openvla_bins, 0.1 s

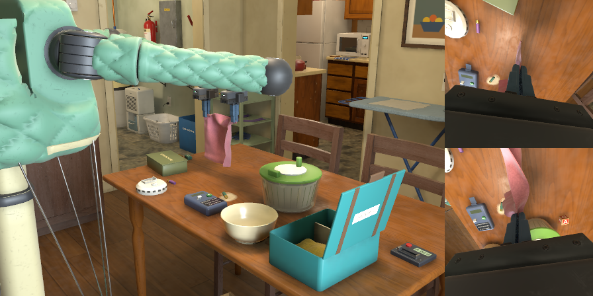R 50 -119 1900, 1 96 29, 76 -20 62, 2. L -72 -151 2042, 1 96 29, 76 -19 62, 3. Base. Camera 720, -1 -96 -28

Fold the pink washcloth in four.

123 133 126 127 129 129 7 122 133 127 127 129 129 8 128 128 128
